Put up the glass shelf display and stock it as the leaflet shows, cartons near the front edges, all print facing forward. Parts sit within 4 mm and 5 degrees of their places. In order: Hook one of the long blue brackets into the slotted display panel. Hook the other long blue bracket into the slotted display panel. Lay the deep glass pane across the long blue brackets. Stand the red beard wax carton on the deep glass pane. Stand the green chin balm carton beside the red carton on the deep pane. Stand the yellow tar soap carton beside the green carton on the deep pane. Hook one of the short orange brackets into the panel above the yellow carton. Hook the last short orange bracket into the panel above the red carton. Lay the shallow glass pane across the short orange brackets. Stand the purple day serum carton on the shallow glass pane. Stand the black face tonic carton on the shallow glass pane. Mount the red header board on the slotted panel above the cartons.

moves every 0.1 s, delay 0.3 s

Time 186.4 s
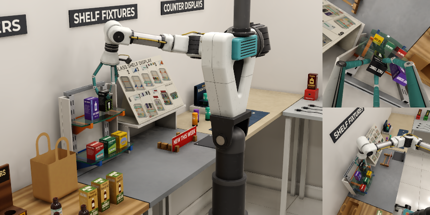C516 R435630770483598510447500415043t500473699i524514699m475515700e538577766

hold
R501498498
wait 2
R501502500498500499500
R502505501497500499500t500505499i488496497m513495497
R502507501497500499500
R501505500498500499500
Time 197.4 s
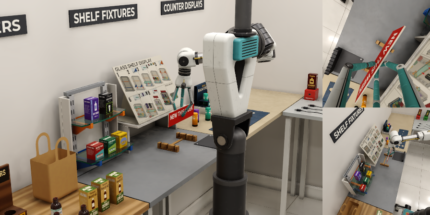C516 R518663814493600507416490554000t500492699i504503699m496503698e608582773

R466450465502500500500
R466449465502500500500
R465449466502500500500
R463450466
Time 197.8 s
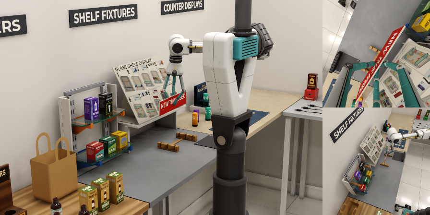C516 R507647803493599509416489553000t500492699i504503699m496503698e601580775

R461452467502500500500
R457455468e453489504
R454458469e451480503
R450461471501500500500e450467502
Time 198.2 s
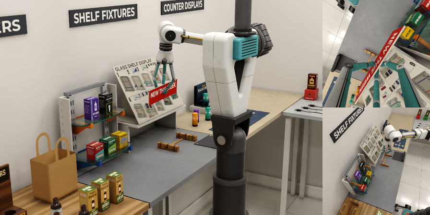C516 R495630792493599511416488553000t500492699i504503699m496503698e588579777

R447464473e449460499
R444467476501500500500e447462495
R442471478e446462492
R440476480e445471487
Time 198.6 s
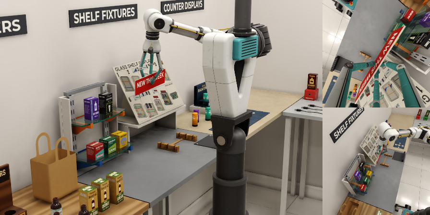C516 R480617783493599512416488553000t500492699i504503699m496503698e570570778

R438479482
R436480483
R435483484
R435485485
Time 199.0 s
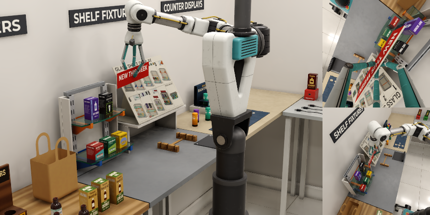C516 R460608776493599512416488553000t500492699i504503699m496503698e551559773

R436486485
R438490487
R442495489
R450503494
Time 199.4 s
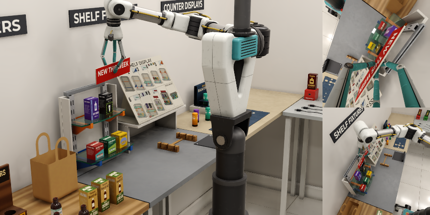C516 R438603771494599512416488553000t500492699i504503699m496503698e529555762

R460510498
R471515501
R480514502
R489510501
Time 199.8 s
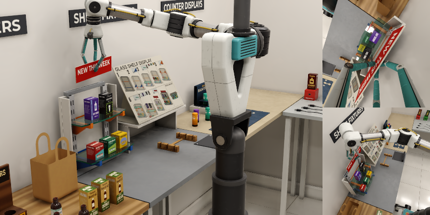C516 R419602768494599512416488553000t500492699i504503699m496503698e512552747

hold
R499501499
R501499499501500500500
R501499498
